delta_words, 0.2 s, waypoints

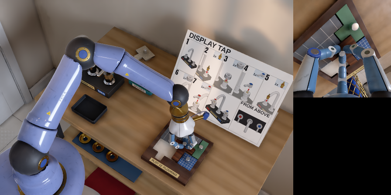R 134 1169 679, 16 98 -14, -23 -10 -97, 9, tips 0 -13 145, 10 6 144, -11 7 144. Base. Camera 1212, 0 79 61, 100 0 0

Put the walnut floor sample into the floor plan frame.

R right 4 down 1 away 1 tipaway 0 close 2t499519488i479489485m524484481 B500500500
